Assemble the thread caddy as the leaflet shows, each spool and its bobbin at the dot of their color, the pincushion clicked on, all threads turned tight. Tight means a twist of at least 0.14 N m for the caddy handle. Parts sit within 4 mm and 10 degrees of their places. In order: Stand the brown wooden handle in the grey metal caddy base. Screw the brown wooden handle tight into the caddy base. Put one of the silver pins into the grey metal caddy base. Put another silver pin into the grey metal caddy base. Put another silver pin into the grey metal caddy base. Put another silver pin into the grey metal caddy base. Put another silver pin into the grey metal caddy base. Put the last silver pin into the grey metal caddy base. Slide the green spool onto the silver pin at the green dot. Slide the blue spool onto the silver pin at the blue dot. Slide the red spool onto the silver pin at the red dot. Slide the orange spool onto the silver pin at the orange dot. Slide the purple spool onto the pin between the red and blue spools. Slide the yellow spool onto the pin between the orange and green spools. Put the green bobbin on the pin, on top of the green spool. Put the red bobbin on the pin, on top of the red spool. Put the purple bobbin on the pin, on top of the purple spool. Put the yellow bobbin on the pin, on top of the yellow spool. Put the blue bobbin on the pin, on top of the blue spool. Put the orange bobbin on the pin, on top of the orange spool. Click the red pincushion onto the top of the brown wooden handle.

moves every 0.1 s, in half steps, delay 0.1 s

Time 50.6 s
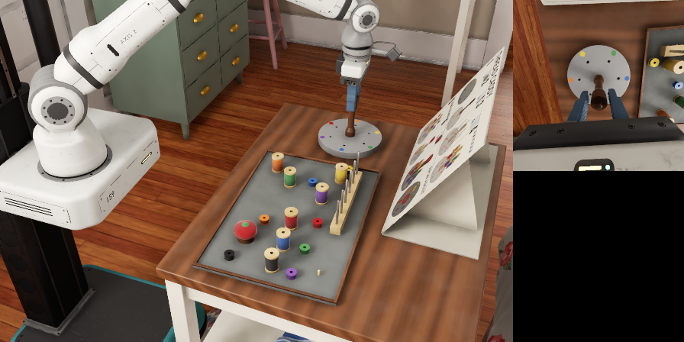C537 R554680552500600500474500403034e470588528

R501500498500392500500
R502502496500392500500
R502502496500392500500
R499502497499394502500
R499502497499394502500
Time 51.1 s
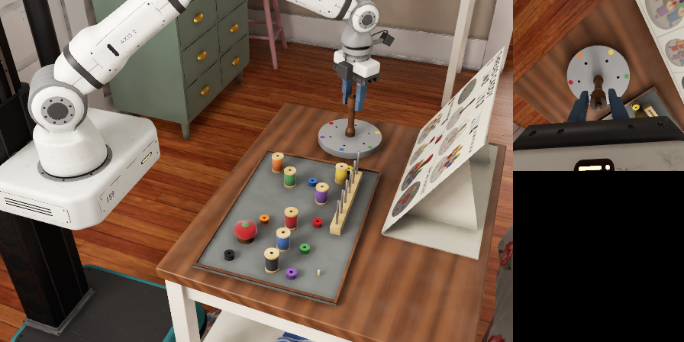C537 R554680552500600500557500418034e470588529

R501502498502392501500
R501502498502392501500
R502502496500392500500
R501502498500392500500
R501500498500392500500
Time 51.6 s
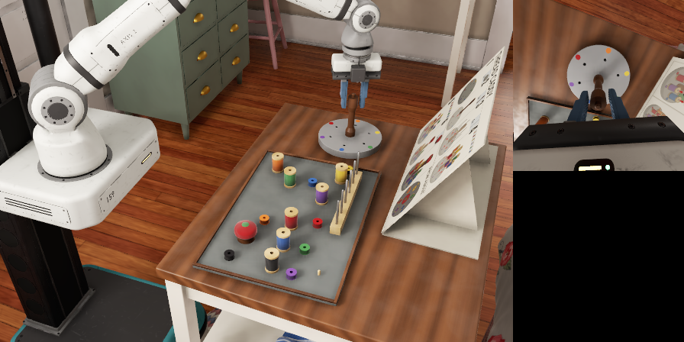C537 R554680552500600499600500509034e470588529

R501500498502394501500
R501502498502394501500
R502502496502392501500
R502502496500398500500
R501502498501434498500
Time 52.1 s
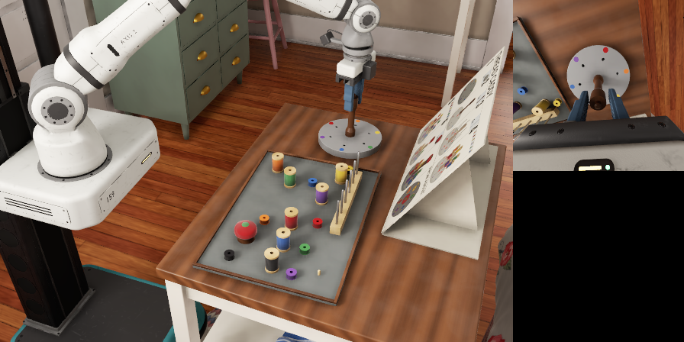C537 R554680552500600500558500581034e470588529

hold
hold
R502500496500500500480
hold
hold
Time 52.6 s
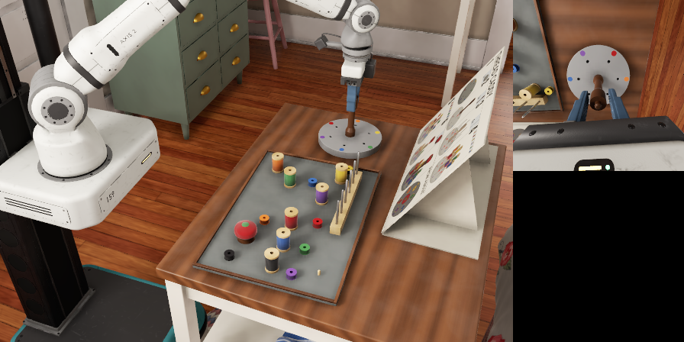C537 R554680552501600500532500595029e470587529

R501502498
hold
hold
R501502498500542500500
R501502498500586500500
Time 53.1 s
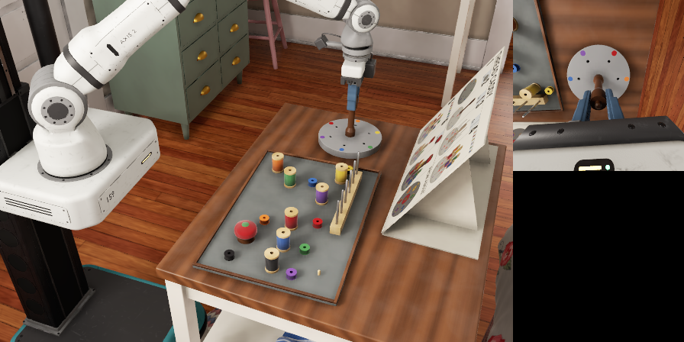C537 R554680552501600500534500594024e470587529

R501502498500606500500
R501502498500606500500
R501502498500606500500
R501502498500606500500
R501502498500606500500
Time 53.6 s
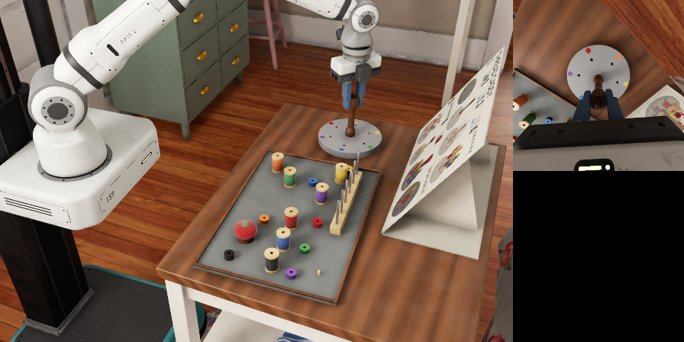C537 R554680552500600500596500529024e470588529

R501502498500606500500
R501502498500608500500
R501502498500608500500
R503502499500606500500
R503502499500606500500
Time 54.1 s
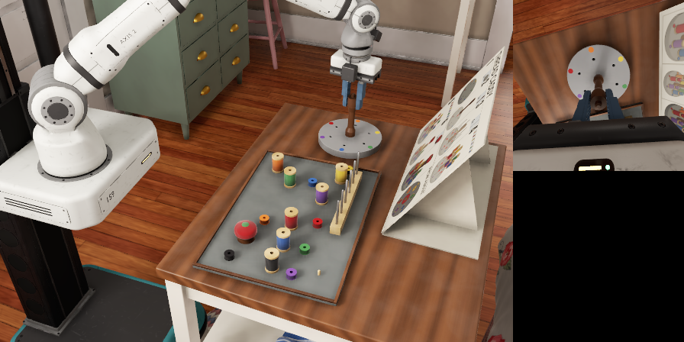C537 R554680552500600500579500439024e470588529

R501502498500606500500
R503502499500606500500
R503502499500606500500
R501502498500608500500
R501502498500608500500
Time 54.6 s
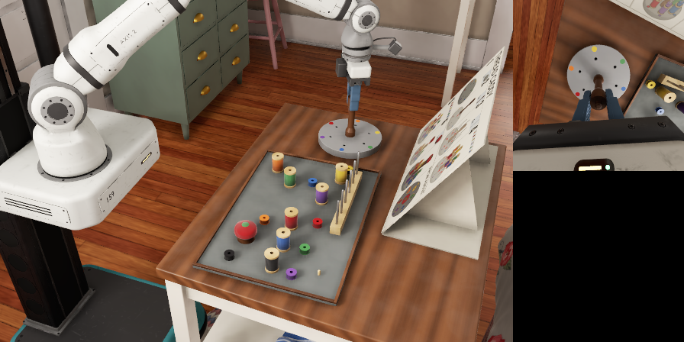C537 R554680552500600500506500400024e470588529

R501502498499606502500
R501502498499606502500
R501502498500606500500
R501502498500608500500
R501502498499602502500
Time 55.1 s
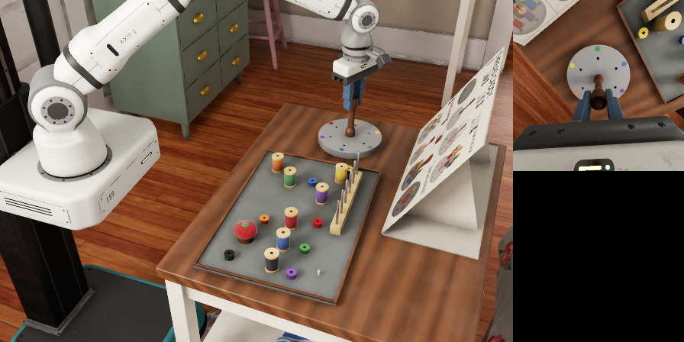C537 R554680552500600500417500444024e470588528

R502502496500566500500
R502502496500528500500
hold
hold
R501502498500502500510
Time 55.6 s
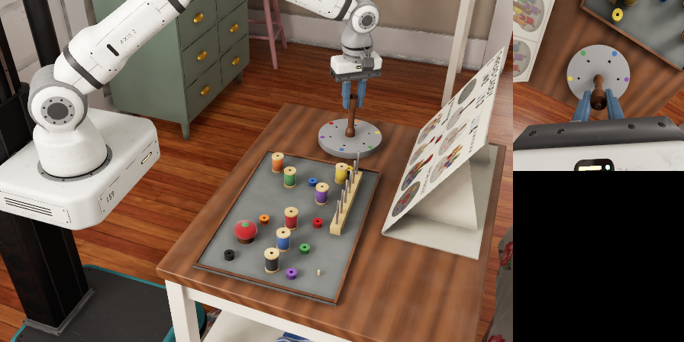C537 R554680552500600500402500479024e470588528

R501502498500502500509
hold
hold
hold
hold
